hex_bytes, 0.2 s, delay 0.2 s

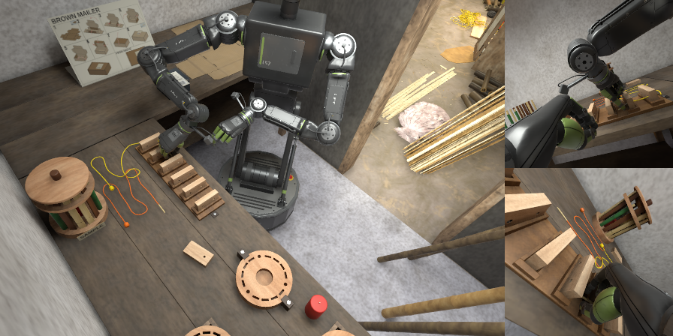R -231 966 827, -20 95 22, -74 0 -68, 6, tips 15 31 124, 16 62 125, 6 44 74, -10 40 66, -21 39 60. L -65 924 870, -56 77 -30, 43 58 69, 0, tips 16 -41 124, 24 -50 125, 6 -50 125, -10 -41 60, -22 -40 55. Base. Camera 1001, 7 77 63, 100 -9 0

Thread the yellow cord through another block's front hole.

800800800800800800F9B8008358038017CB800800800800800800800800800800800800800800800800FFF800800800800800800800800800800800800800800800800800800
